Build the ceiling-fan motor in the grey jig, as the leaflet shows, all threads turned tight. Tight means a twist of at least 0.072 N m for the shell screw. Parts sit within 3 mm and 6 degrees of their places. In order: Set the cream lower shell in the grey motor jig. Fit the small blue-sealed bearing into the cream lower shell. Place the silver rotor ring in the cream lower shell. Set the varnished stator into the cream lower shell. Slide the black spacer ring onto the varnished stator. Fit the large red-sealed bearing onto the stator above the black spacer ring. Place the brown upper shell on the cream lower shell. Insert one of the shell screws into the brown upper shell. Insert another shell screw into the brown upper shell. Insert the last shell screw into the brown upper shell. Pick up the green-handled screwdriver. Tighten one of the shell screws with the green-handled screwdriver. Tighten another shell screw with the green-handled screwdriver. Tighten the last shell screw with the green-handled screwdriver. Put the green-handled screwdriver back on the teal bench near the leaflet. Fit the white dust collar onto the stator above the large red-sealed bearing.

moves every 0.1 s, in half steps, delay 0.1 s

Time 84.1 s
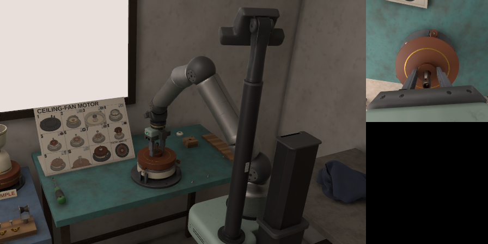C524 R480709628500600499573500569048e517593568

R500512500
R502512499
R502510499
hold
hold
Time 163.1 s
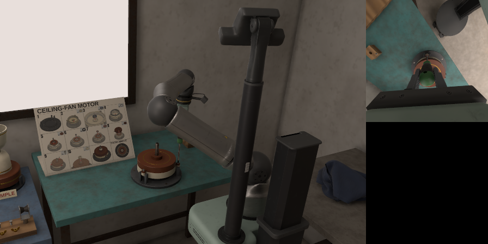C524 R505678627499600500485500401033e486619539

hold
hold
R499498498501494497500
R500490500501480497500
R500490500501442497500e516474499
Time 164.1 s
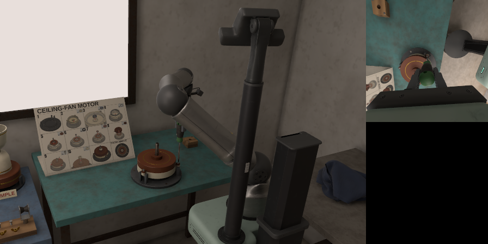C524 R504677627500600500571500429033e493609538

R496500498500384500500
R497500499500384500500e551450511
R499498503498384501500
R498498497500384500500e557454516
R498498497500384500500
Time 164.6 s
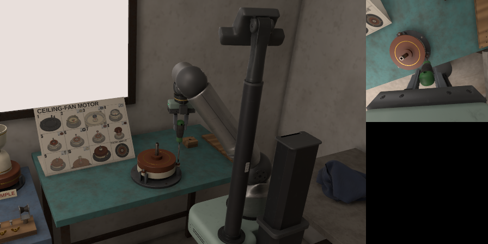C524 R504677627500600500595500532033e508594540

R498500497500384500500e557462519
R499500498500386500500
R501500497500386500500e555470520
R501498497500384500500
R502500496500384500500e546480521
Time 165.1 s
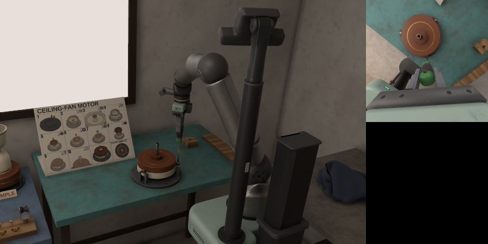C524 R503677626500600500515500599033e524584545

R503500501498384501500
R503500498500384500500e535486519
R503498501500384500500
R501498497500384500500
R501500502500384500500e525494512
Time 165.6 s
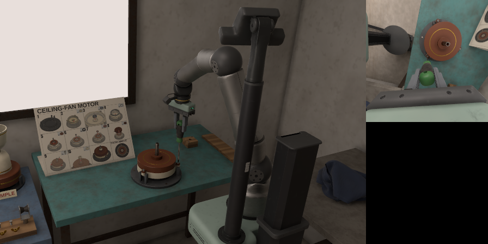C524 R504677626501600500418501557033e535579550

R504502502498392501500
R501508502498434501500
R504514499501478502500
R502512496
hold
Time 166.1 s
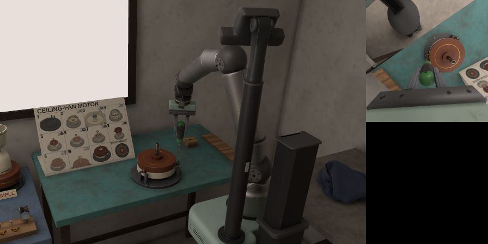C524 R505678626499600501400499498033e539578553

hold
R499506498499500498500
R499506498499508498500
R499506498499550498500e479506495
R498506501497596499500
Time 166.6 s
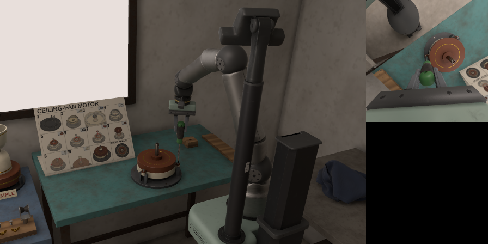C524 R504678626500600501400500505033e539578553

R498506501497616499500
R496506501499620498500e464512483
R499506498500620500500
R499506498500620500500e456516479
R497506499500622500500
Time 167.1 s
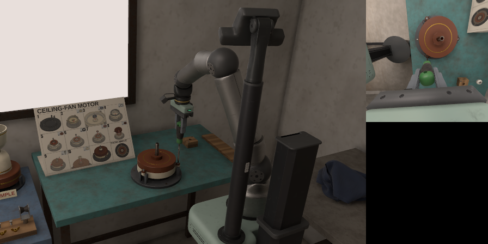C524 R504678626499600500456500590033e532580550

R496506501499622498500
R497506502499620498500e441530478
R498506501500620500500
R497506502501620497500e432540476
R501506502500620500500
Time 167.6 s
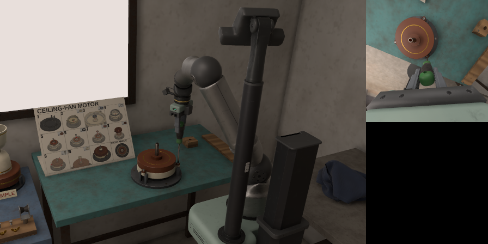C524 R504678626500600500562500578033e519586544

R502506503500622500500e433550481
R500506500502622499500
R498506501501620497500
R499506503501620497500e439560489
R504506502500622500500
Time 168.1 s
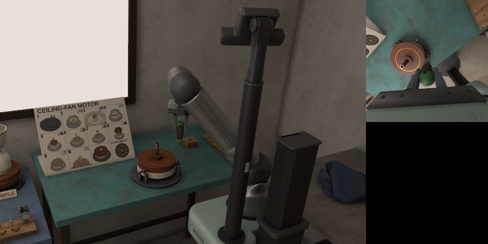C524 R504678627500600499598500478033e503598539

R503506498502622499500e445564492
R503506501501622497500
R498500501500496500500
hold
R502500499
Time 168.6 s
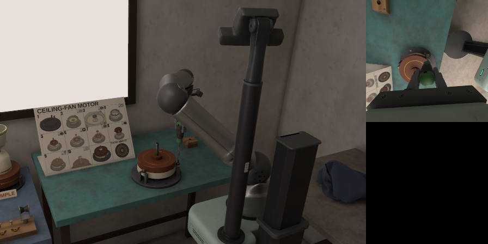C524 R505678627499600499572500430033e494608539

hold
hold
R500504500
R500506500500502500500
R500508500500516500500e487516499
